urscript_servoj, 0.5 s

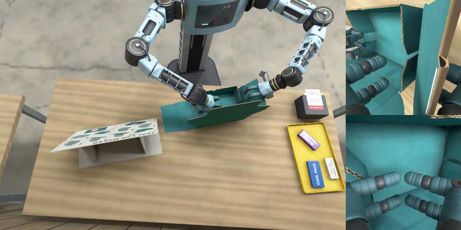R joints 98 42 -110 96 114 -55 -46, 494 -80 845, 0 45 -89, 0 89 45, 3, tips 19 -10 109, 19 9 109, -19 9 109, -19 -9 109. L joints 89 53 -98 98 123 -54 -59, 493 101 879, 1 -67 -74, 0 74 -67, 42, tips 19 29 113, 19 -29 113, -19 -29 113, -19 29 113. Torso joints 609. Base. Camera 839 -349 1857, -32 6 -95, 19 98 0
servoj([1.7071, 0.7250, -1.9143, 1.6726, 1.9960, -0.9534, -0.8044]) # right
rq_move(249) # right
set_thumb([0.019, -0.010, 0.109]) # right
set_index([0.019, 0.009, 0.109]) # right
set_middle([-0.019, 0.009, 0.109]) # right
set_ring([-0.019, -0.009, 0.109]) # right
servoj([1.5515, 0.9306, -1.7077, 1.7095, 2.1508, -0.9502, -1.0274]) # left
rq_move(159) # left
set_thumb([0.019, 0.029, 0.113]) # left
set_index([0.019, -0.029, 0.113]) # left
set_middle([-0.019, -0.029, 0.113]) # left
set_ring([-0.019, 0.029, 0.113]) # left
set_torso([0.609])
set_base([0.000, 0.000, 0.0000])

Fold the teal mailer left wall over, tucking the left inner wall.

servoj([1.6837, 0.7942, -1.9039, 1.6652, 2.0154, -0.9710, -0.8878]) # right
rq_move(245) # right
set_thumb([0.019, -0.011, 0.109]) # right
set_middle([-0.019, 0.010, 0.109]) # right
set_ring([-0.019, -0.011, 0.111]) # right
servoj([1.6001, 0.9428, -1.6960, 1.6959, 2.1995, -1.0012, -1.0303]) # left
rq_move(162) # left
set_thumb([0.018, 0.029, 0.113]) # left
set_middle([-0.019, -0.029, 0.114]) # left
set_ring([-0.019, 0.028, 0.112]) # left
